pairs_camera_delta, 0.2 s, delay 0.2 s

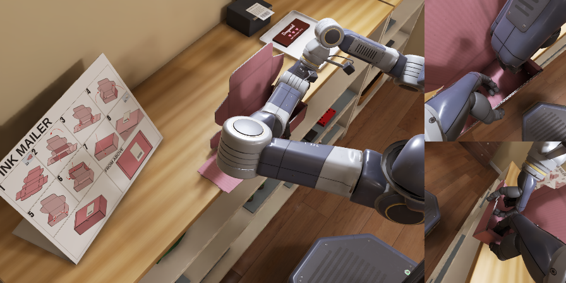R 234 -107 1337, -5 54 84, -71 58 -41, 3, tips 14 36 123, 23 54 123, 6 55 122, -11 42 56, -22 42 51. L 187 -20 1281, 30 73 61, 63 33 -71, 37, tips 14 -18 124, 23 -70 124, 6 -70 124, -10 -41 64, -21 -39 59. Base. Camera 1816, 1 -62 -79

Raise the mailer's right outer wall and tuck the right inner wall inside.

R: position x=-2 y=+12 z=+15 rotation rx=-0.1 ry=+0.6 rz=-0.5 grip=-3 thumb thumb_x=+2 thumb_y=+13 thumb_z=-4 index index_x=-1 index_y=-1 index_z=+1 middle middle_x=+0 middle_y=-2 middle_z=+0 ring ring_x=+0 ring_y=+1 ring_z=-1 little little_x=+1 little_y=+0 little_z=+0 | L: position x=+3 y=+9 z=+5 rotation rx=-1.3 ry=+0.8 rz=-0.4 grip=+2 thumb thumb_x=+0 thumb_y=-1 thumb_z=+0 index index_x=+0 index_y=-3 index_z=+1 middle middle_x=+0 middle_y=-3 middle_z=+1 little little_x=+0 little_y=+0 little_z=+0 | base forward=+0 left=+0 turn_left=+0.0
